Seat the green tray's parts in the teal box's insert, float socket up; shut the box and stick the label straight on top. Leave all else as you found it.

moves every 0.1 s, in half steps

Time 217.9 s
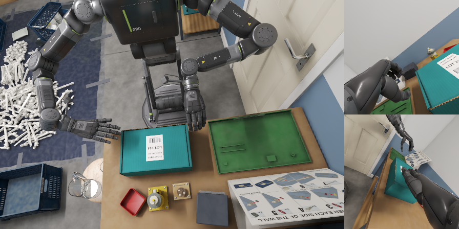C565 R392702319530595496594470486027t555604574i527643597m505649607r482645598l461621588e328664391 L496686320505585447493553585046t516485625i521424626m504424625r488424622l472422610e565655394

R456482504m499506494 L536480503
L510492502
hold
hold
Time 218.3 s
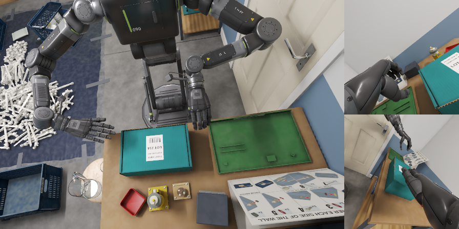C565 R389701319531595496594469485029t555604574i527643597m505654602r482645598l461621588e325662394 L499685320504586449493551585043t515483625i521424626m504424625r488424622l472422610e569652397

hold
hold
Rl500499500
hold
Rl499502497
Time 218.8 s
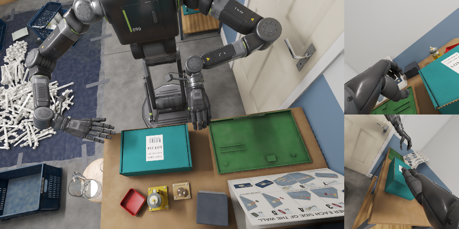C565 R389701319531595496594469485029t555604574i527643597m505654602r482645598l461618591e325662394 L499685320504586449493552585043t515483625i521424626m504424625r488424622l472422610e569652397

Rl499504495
hold
hold
hold
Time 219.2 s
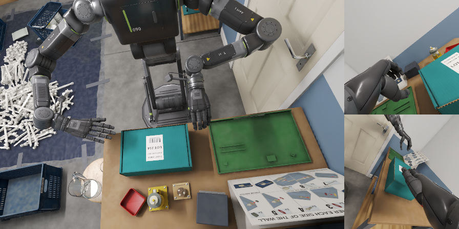C565 R389701319531595496594469485029t555604574i527643597m505654602r482645598l461620588e325662394 L499685320504586449493552585043t515483625i521424626m504424625r488424622l472422610e569652397

hold
hold
hold
hold
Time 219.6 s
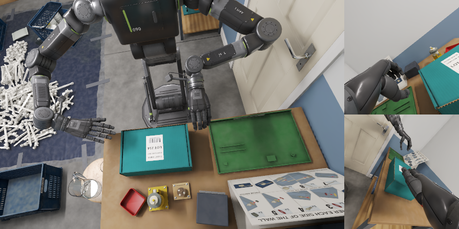C565 R389701319531595496594469485029t555604574i527643597m505654602r482645598l460620588e325662394 L499685320504586449493552585043t515483625i521424626m504424625r488424622l472422610e569652397

done
